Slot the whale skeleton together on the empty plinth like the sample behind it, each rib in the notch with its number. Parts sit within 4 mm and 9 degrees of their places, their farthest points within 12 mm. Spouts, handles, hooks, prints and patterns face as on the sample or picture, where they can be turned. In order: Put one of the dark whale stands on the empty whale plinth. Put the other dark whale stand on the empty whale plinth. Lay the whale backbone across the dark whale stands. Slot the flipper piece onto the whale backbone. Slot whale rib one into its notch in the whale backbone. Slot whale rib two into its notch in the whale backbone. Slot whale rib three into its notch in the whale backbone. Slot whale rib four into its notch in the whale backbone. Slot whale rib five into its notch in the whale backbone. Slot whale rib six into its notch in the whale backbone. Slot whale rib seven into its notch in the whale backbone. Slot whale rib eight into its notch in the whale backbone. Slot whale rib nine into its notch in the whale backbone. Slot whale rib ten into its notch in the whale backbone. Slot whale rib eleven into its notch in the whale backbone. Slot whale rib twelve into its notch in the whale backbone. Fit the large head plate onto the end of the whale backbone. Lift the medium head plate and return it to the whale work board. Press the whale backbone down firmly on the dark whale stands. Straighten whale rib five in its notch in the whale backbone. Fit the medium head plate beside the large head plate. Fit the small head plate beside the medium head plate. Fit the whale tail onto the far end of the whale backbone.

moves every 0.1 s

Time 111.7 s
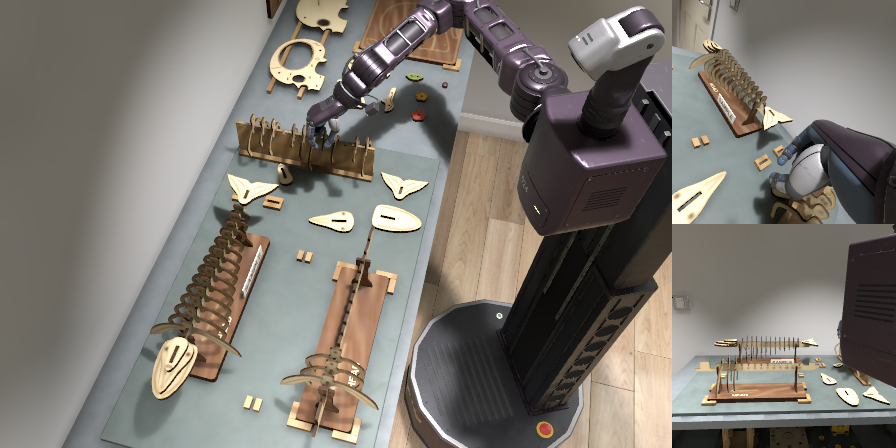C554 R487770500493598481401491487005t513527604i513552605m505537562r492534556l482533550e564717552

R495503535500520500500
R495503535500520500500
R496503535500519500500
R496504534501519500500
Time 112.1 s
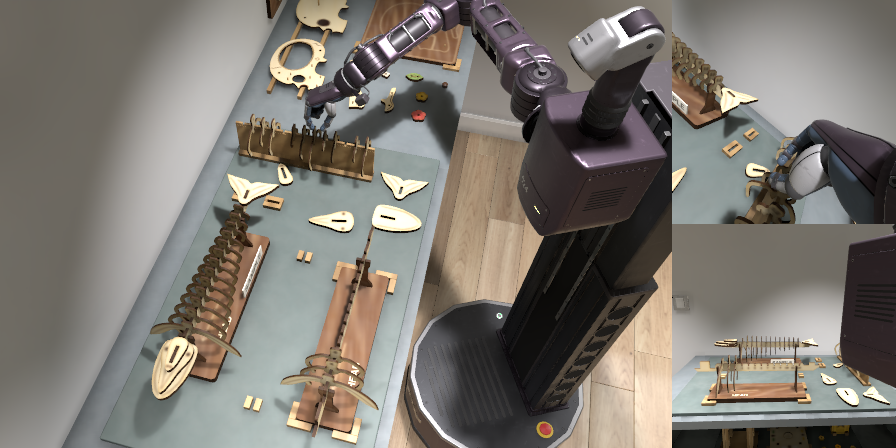C554 R485771515488598483402491515005t513527604i513552605m505537562r492534556l482533550e569716554

R496507531501518500500
R496514523500514500500
R498523512500507500500
R499525503
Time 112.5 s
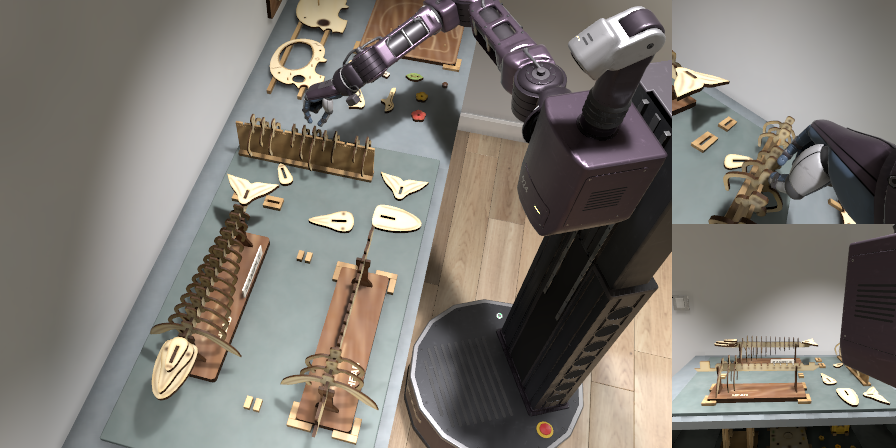C554 R484779524486598485405491531005t513527604i513552605m505537562r492534556l482533550e569717554

R500520499
R501513499
hold
hold
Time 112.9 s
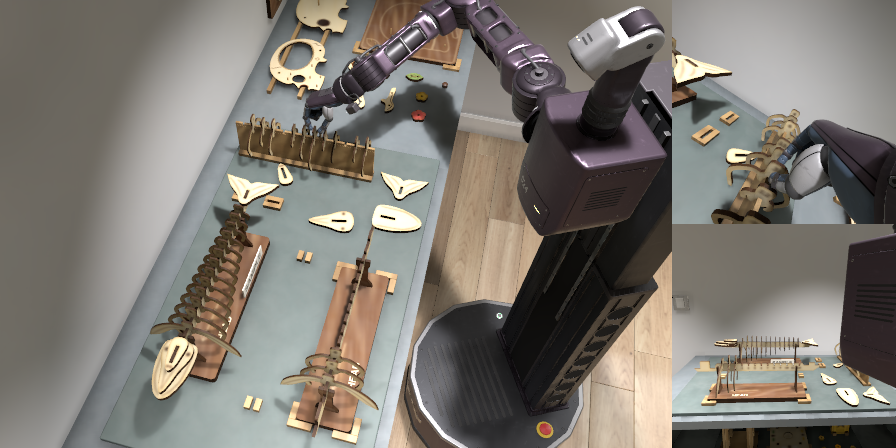C554 R484783524486598486405491531005t513527604i513552605m505537562r492534556l482533550e568718553

hold
hold
hold
R499499498
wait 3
R500501500t500503500i501496500
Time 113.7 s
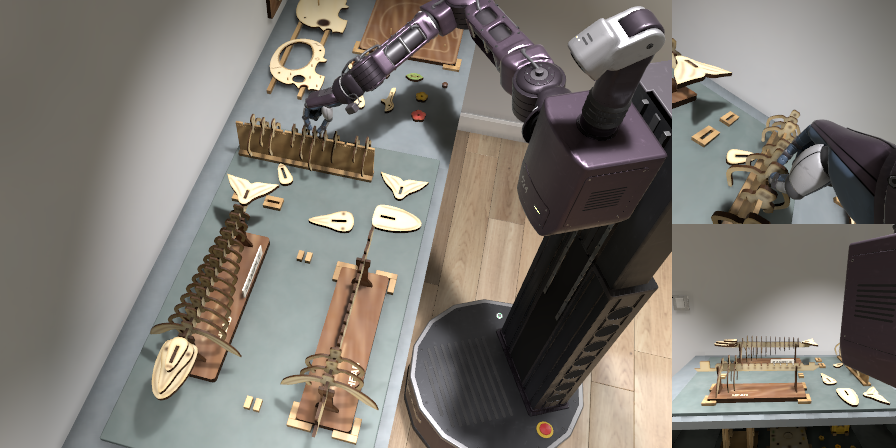C554 R483783523486598486405491531005t513527604i513552605m505537562r492534556l482533550e567718553

R499502501
hold
Rt500503500i500496500
Ri500496500
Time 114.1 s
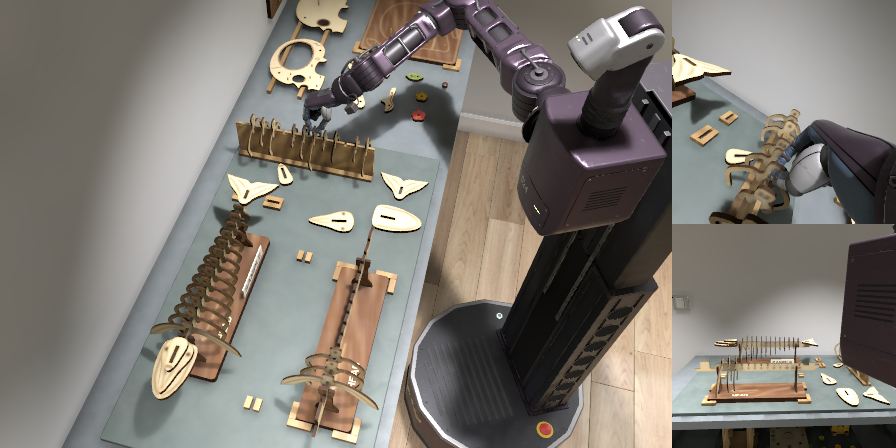C554 R483784524486598486405491531000t513531604i514547605m505537562r492534556l482533550e567718553

Rt500503500i500496500
Rt500503501i501495500
R500499499t500501500i501497499
R500494499t500506498i501493497m500500498r500500498l500500499
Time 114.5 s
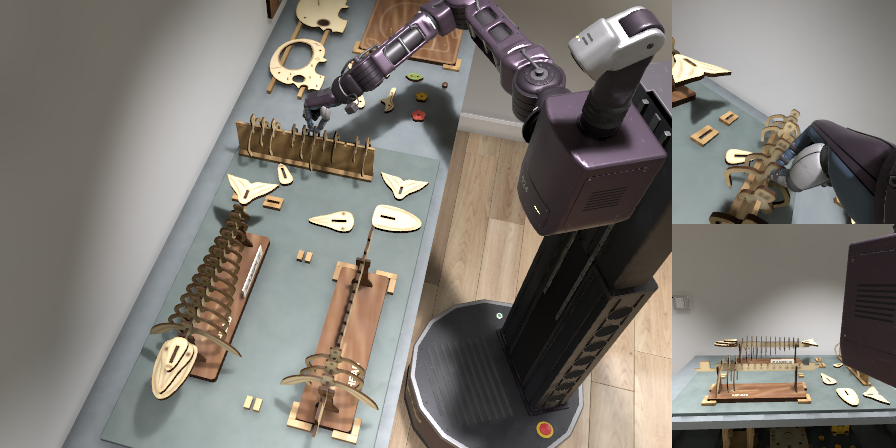C554 R483783524486598486405491531000t513531605i514545606m505537562r492534556l482533550e567718553

R500487499t501510495i502490495m500500497l500500498
R501478499i501491496r500500497l501500498
R501470499t501511496i501490496m500500497l501500498
R500459499m500500497r500500498l501500498
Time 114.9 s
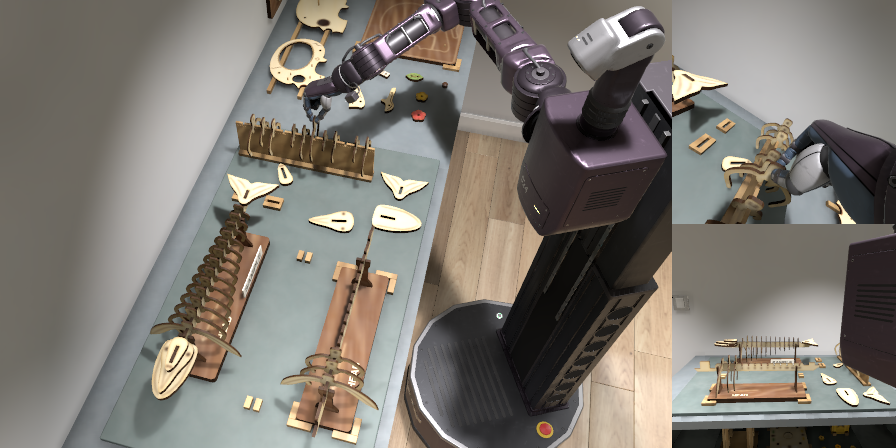C554 R483773524486598486405491531000t513532604i514544605m505537559r492534553l483533548e570717554

R500452498r500500498l500500498
R502450493500498500500m500500497r500500498l500500498
R503453487500494500500
R504469477500488500500m500500498r500500498l500500498
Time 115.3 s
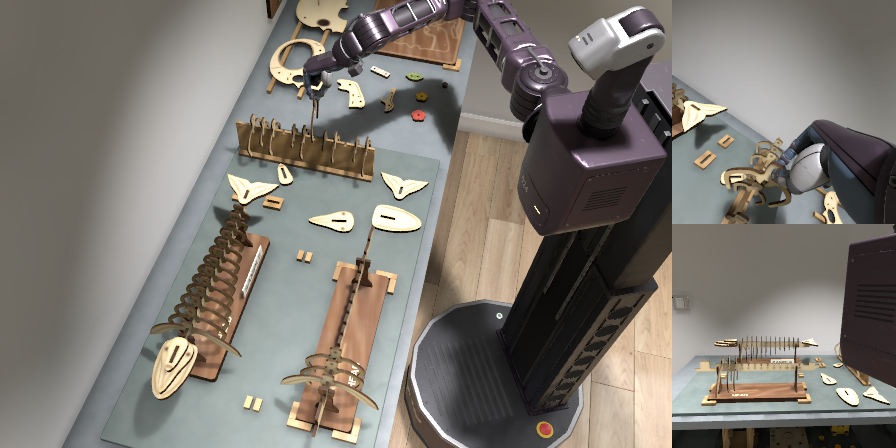C554 R484753521486598485404491525000t512532604i514544605m505537555r492534551l482533546e572714554

R504486469500483500500m500500498r500500498
R504496464500481500500
R505499463500481500500
R505500463500481500500t502510496m500501498r499501499l500501499
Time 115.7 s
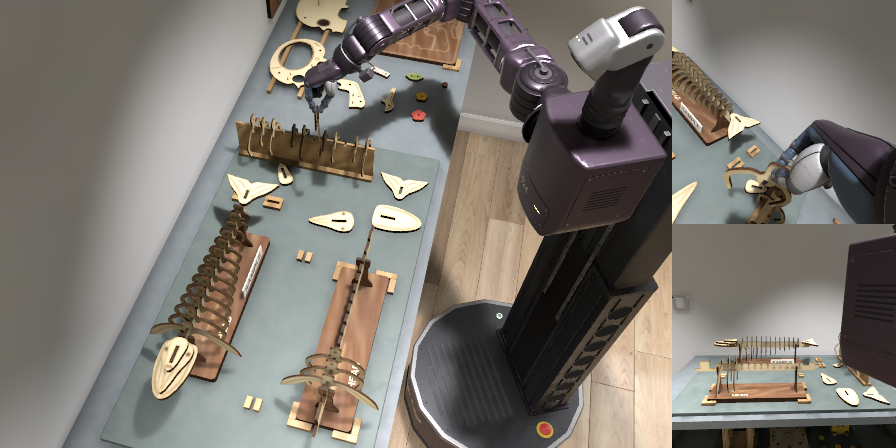C554 R486752506491598482400491499000t512532604i514544605m505537554r492534549l482533544e569714553

R506500463500481500500
R506500463500481500500e487498495
R506500463500481500500
R505500463500481500500r500501499l500501499
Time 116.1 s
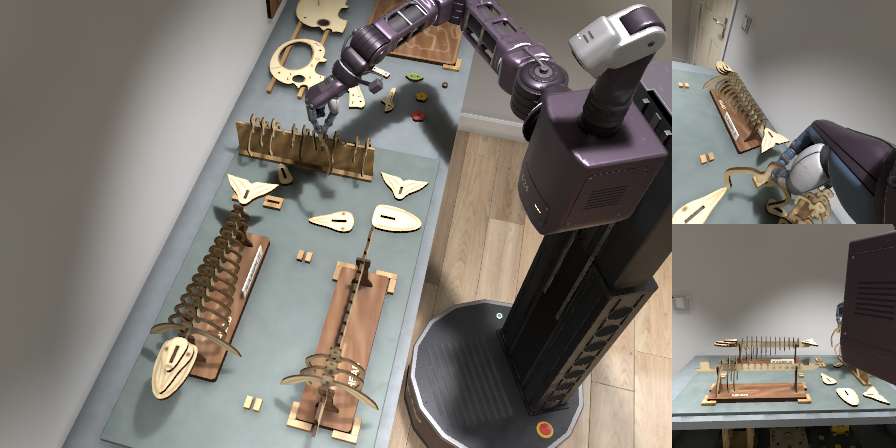C554 R488752491496598481405491472000t513532604i514544605m505538552r491535548l482534543e563714552

R506500462500481500500
R506500459500481500500
R507500455500480500500
R508499451500481499500
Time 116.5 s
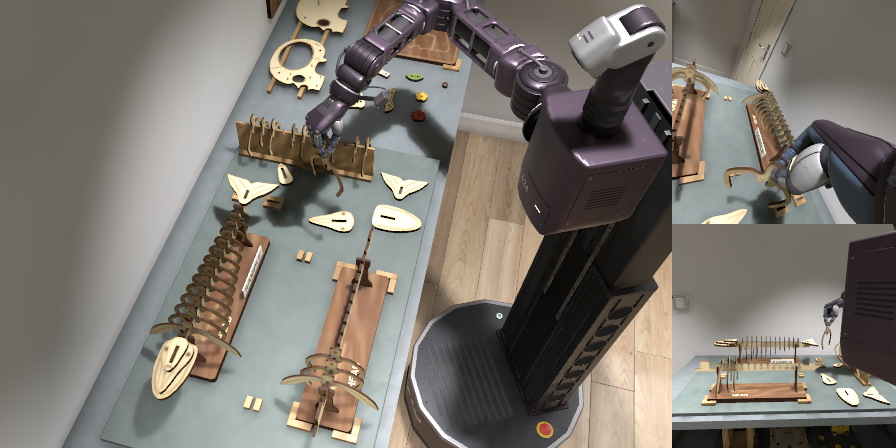C554 R491752474502598481416491446000t513532604i514544605m505538552r491535547l482535543e554715547

R509499448500482499500
R509500447500484500500
R509500447499485500500
R509499447499486500500
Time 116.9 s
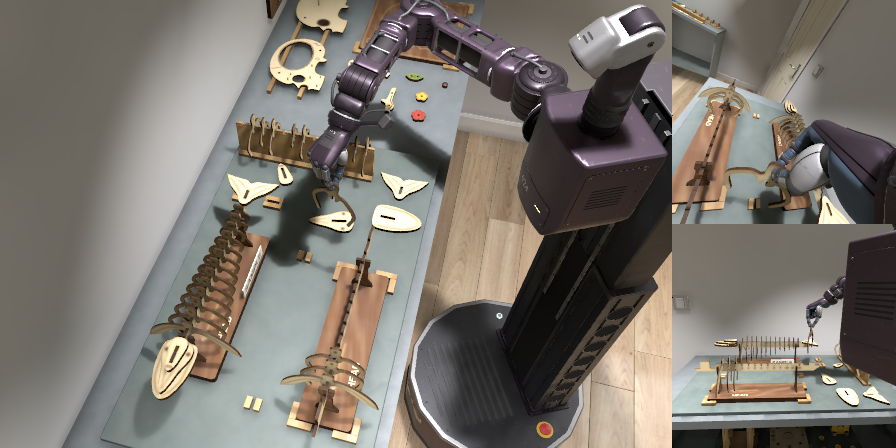C554 R494752452507598482431491428000t513532604i514544605m505538552r491535547l482535543e540717537

R509499447500487500500
R510500446500487500500
R510500447500487500500
R510499447500487500500
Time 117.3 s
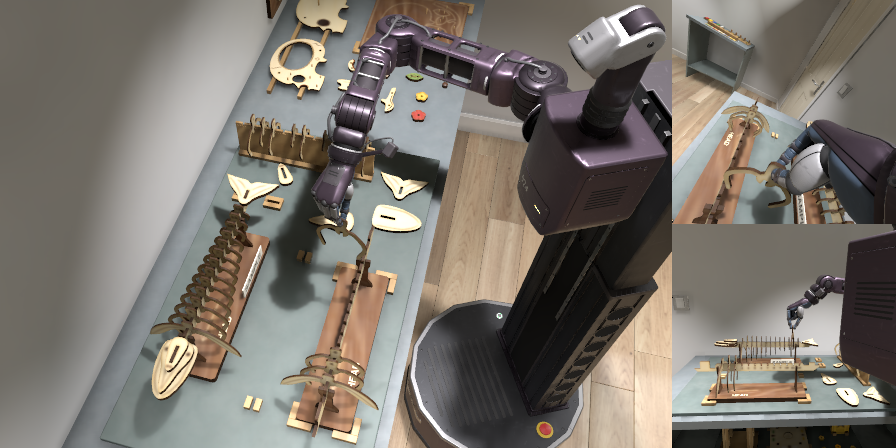C554 R498752430511598484446492416000t513532604i514544605m505538552r491535547l482535543e527718523

R510499447499488500500t503511497i502490497r500501499
R510500447499488500500
R508502448500488500500
R505508450500490500500
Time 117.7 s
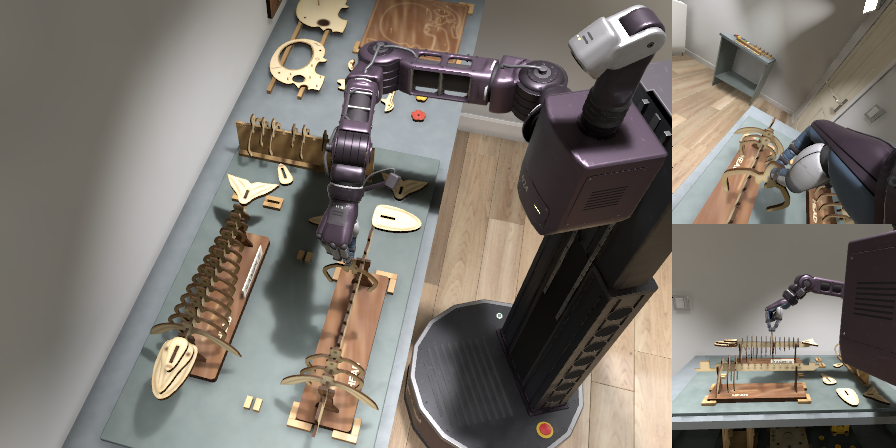C554 R501753409514598486461492408000t514533604i515544606m505538552r492536547l482535542e518720504

R500515454500493501500
R496522459e491477462
R493526464e494478467
R489526469e497500467
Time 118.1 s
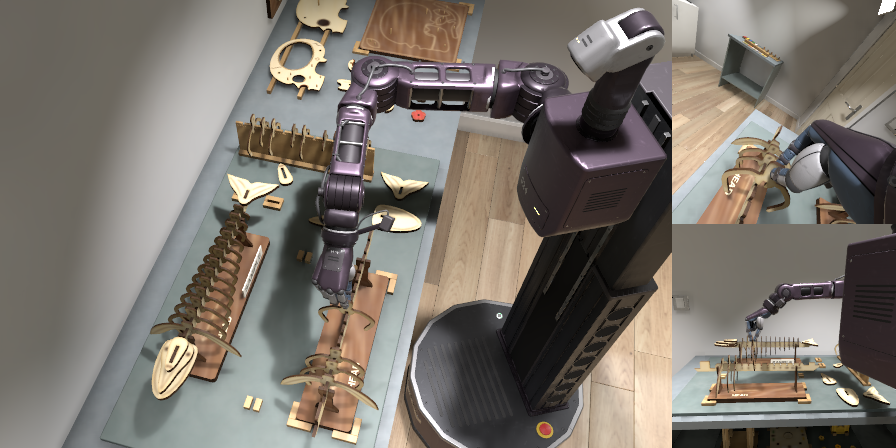C554 R499762392514598487466492406000t514533604i515544606m505538552r492536547l482535542e514716487

R491526471499500500500e499517468
R493520478
R496513486
R499505494
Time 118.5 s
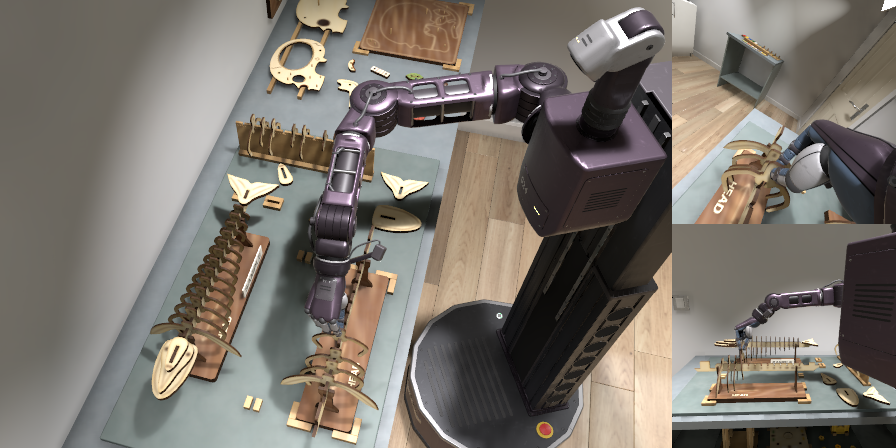C554 R496770384514598486466492406000t514533604i515544606m505538552r492536547l482535542e514721477

hold
R501500500
hold
hold
R501502500497500500500
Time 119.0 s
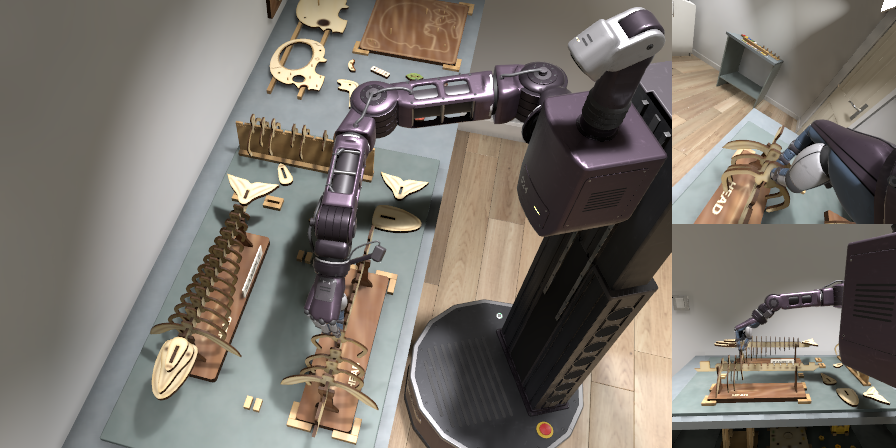C554 R496770384514598486466491407000t514533604i515544606m505538552r492536547l482535542e514722476

R500505502494500501500
R500505502
R501502501498500500500
R502502499
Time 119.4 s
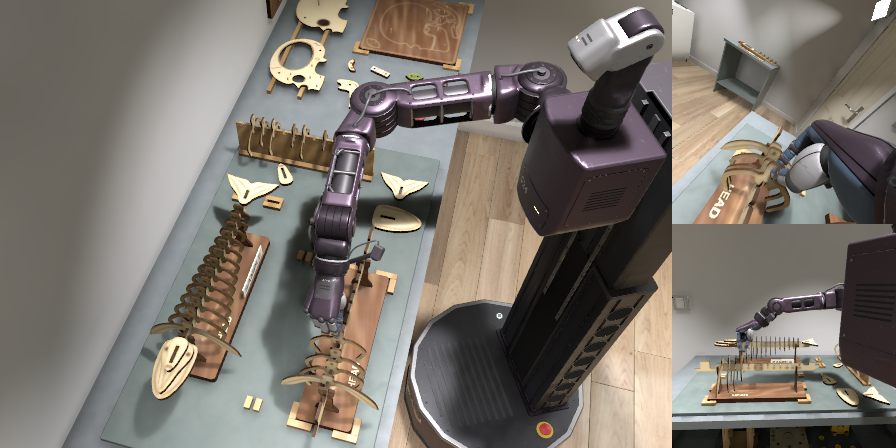C554 R495771384514597480466486407000t514533604i515544606m505538552r492536547l482535542e514725479

R501503499
R501504499
R501505499
R501506499
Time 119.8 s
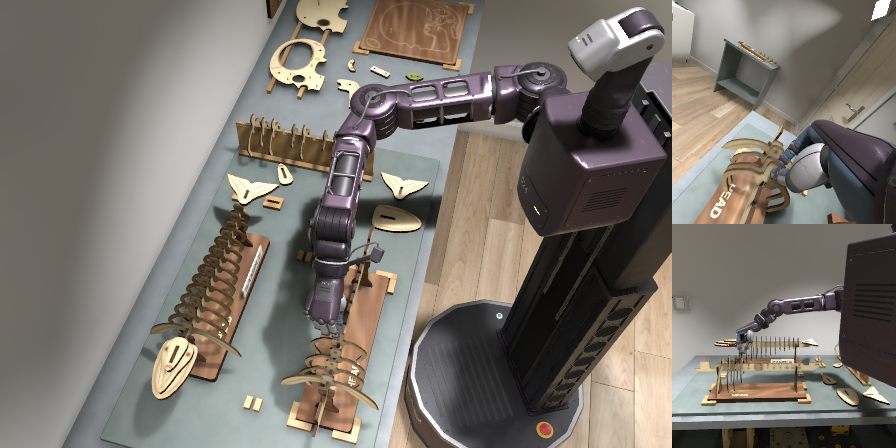C554 R495773384514597480466486407000t514533604i515544606m505538552r492536547l482535542e515726478

R502506500
R502505500
hold
hold
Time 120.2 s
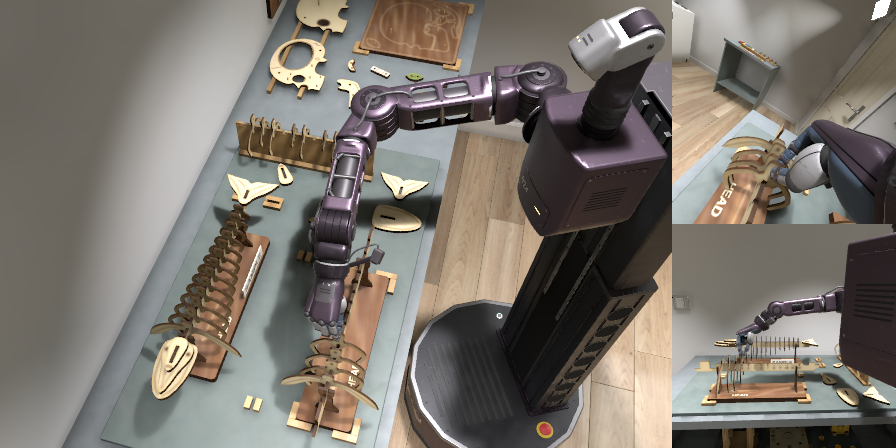C554 R495774384514597480466486407000t514533604i515544606m505538552r492536547l482535542e515727478

hold
R501503499501500500500t503515494i502484492m500500501
R501505499502501500500t503517493i502481491
R501506499t503519492i503480491
R501506499501500499500
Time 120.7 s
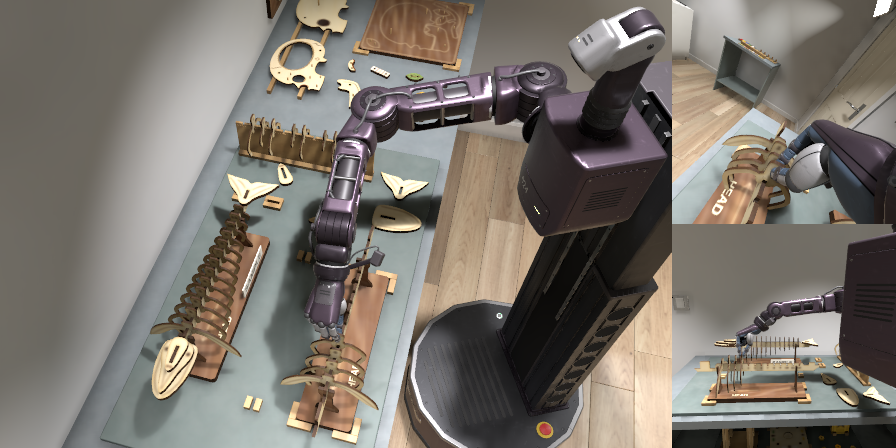C554 R495776384514597481465487407000t514533604i515544606m505538553r492536547l482535542e515727478

R501507499
R502507499501500500500
R502506500
R501506500
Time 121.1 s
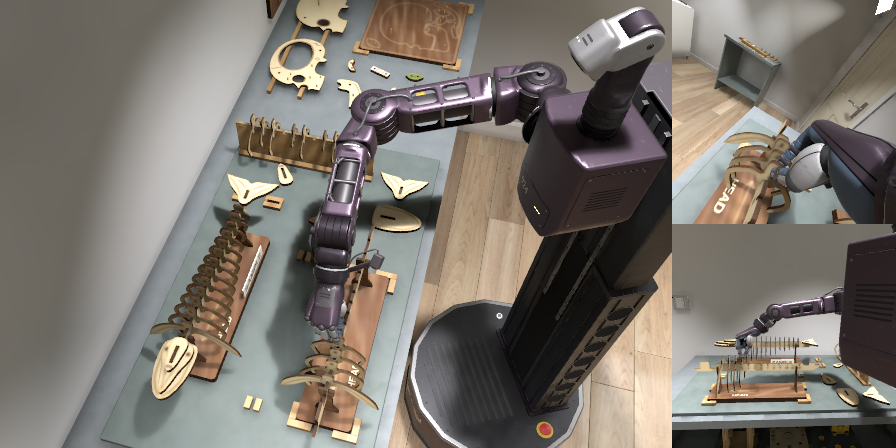C554 R496778384514597482465488407000t514533604i514544606m505538553r492536547l482535542e515728477

R501506500
R501506500
hold
R501503500
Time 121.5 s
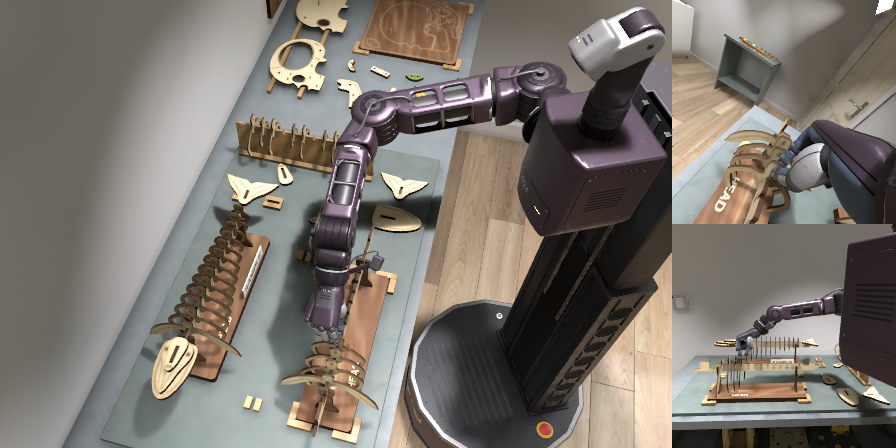C554 R495779384514597482465487407000t514533604i514544606m505538553r492536547l482535542e515729477

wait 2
Rt502509497i502490496
R501502501t500499500i500499500
R501501502t500498500i500502500
R502500502t500496500i499503500
Rt500493500i499509500m500499502r500500501l500500501
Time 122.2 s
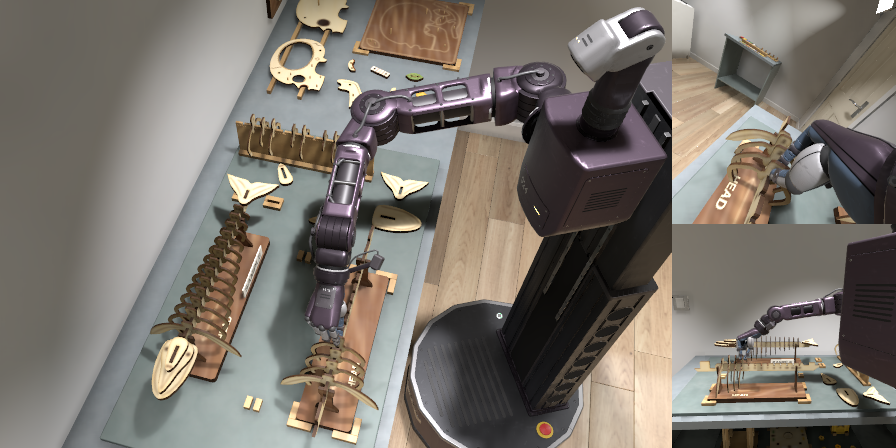C554 R496779385514597482465488407000t514531604i513546606m505538553r492536547l482535542e515729478

Rt499493500i498511499m500499505r500497503l500498504
Rt499497500i499511498m500498506r500499504l500499503
Ri500503498r500497504l501499505
Ri500499499m500499503r500500505
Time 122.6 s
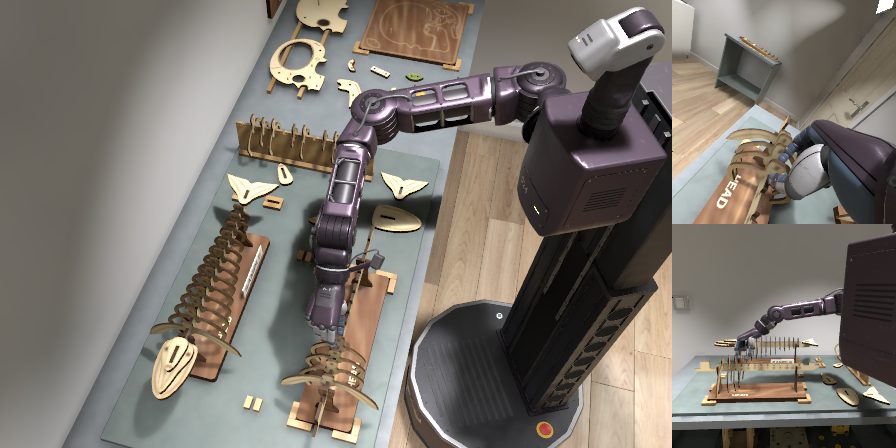C554 R496779385514597482465488407007t513526604i513555605m505536559r492534551l482533547e515729478

Ri500497500m500500502l501499503
Ri500497500m500500502l500499502
Rr500500502l500500501
R502500499m500501501l500500501
Rm500501501
hold
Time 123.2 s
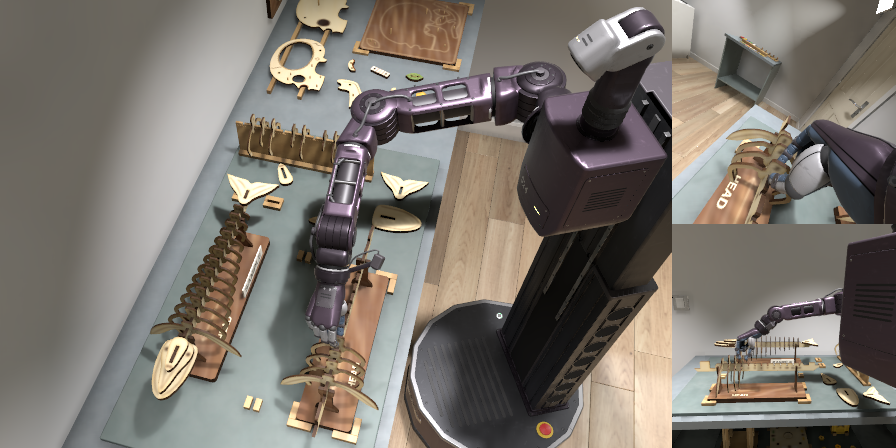C554 R496779385514597482465488407005t513526604i513552605m506536562r492534555l482533550e515729478

hold
R501493499
R501485501
R501477509500502500500e497482511
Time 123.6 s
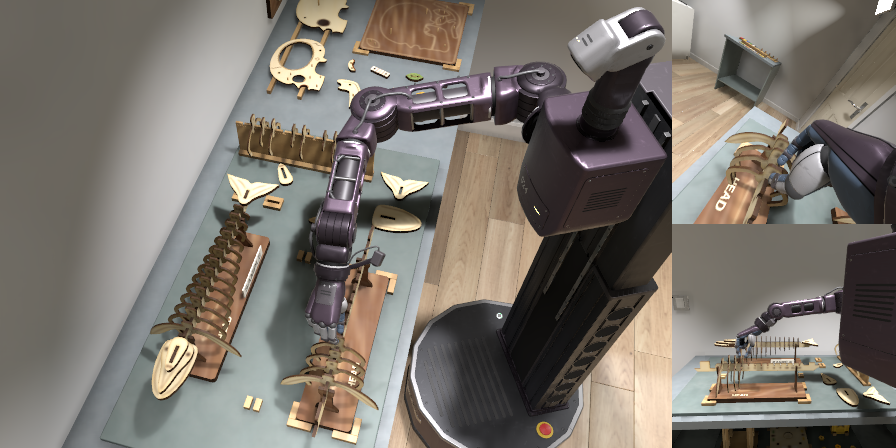C554 R496775385514597482465488407005t513526604i513552605m506537562r492534555l482533550e515727478

R500473520500504500500
R499480535500507500500
R498491548501509500500
R498499554501510500500
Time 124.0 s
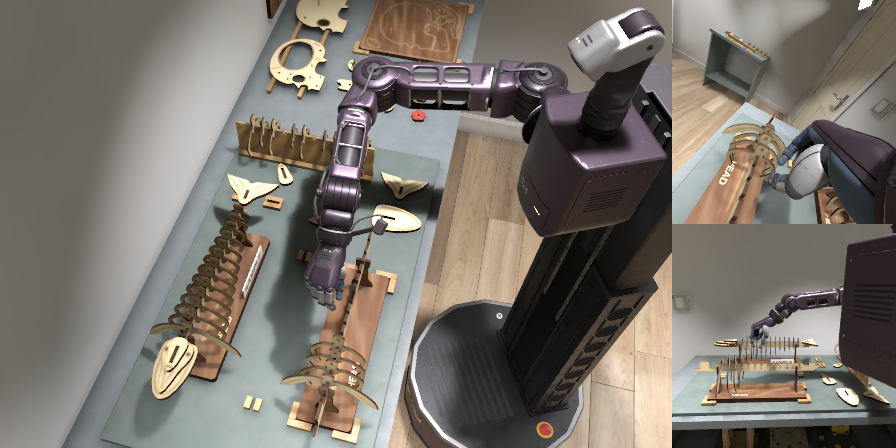C554 R495769402512597481455488412005t513526604i513552605m506537562r492534555l482533550e515721493

R498499554501510500500
R499499553501510499500
R499499553501510499500e519494547
R498500553501510500500
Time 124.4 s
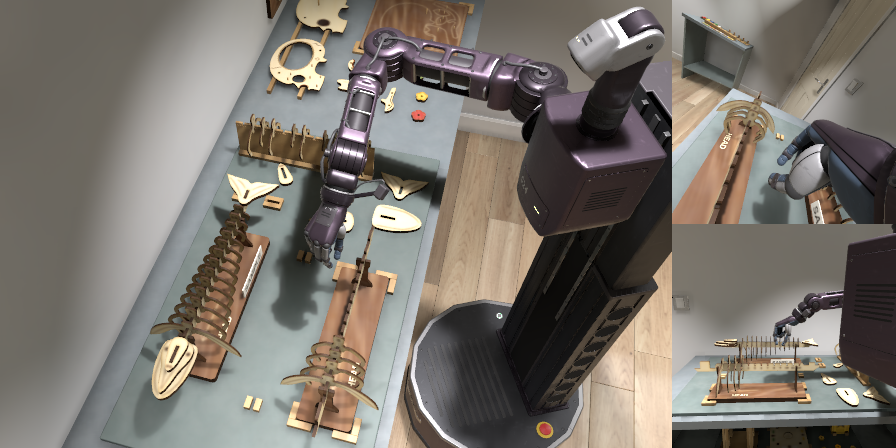C554 R494769424509598480442489419005t513526604i513552605m506537562r492534555l482533550e522720513

R498499553501510500500
R498499553501510500500
R498499553502510500500
R497499554502511500500
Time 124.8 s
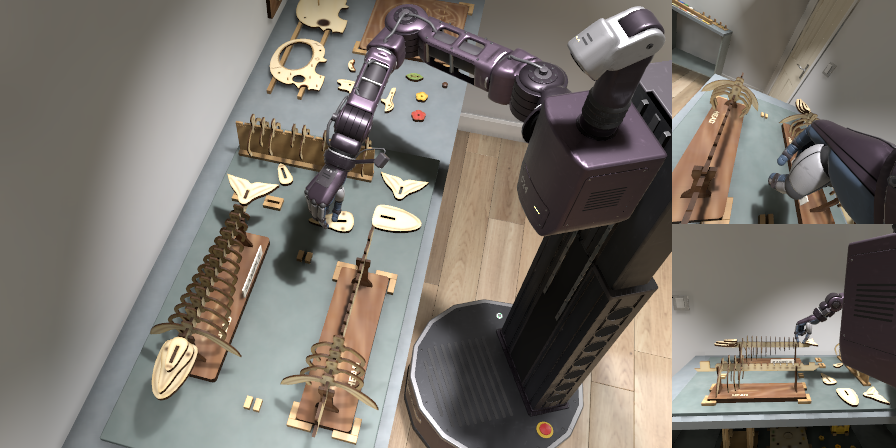C554 R492768445506598480432489428005t513526604i513552605m506537562r492534555l482533550e533719531

R496499552501511499500
R493499552501512499500
R490500551501513500500
R486501551501515500500e526496519
